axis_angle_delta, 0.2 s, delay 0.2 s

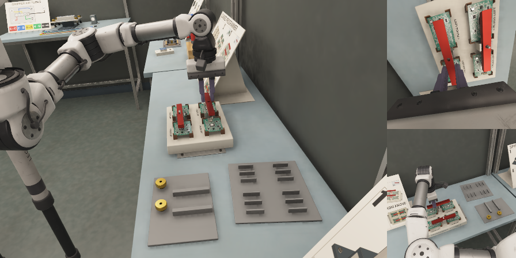R 688 262 103, 0 0 -100, -100 -1 0, 17. Base. Camera 625 -538 474, 1 86 -52, 99 -6 -8

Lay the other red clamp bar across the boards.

position: -0.1 -0.1 -0.6; rotation: 0.31 -0.63 0.71 0.7; gripper: 0.9
base: 0.0 0.0 0.0
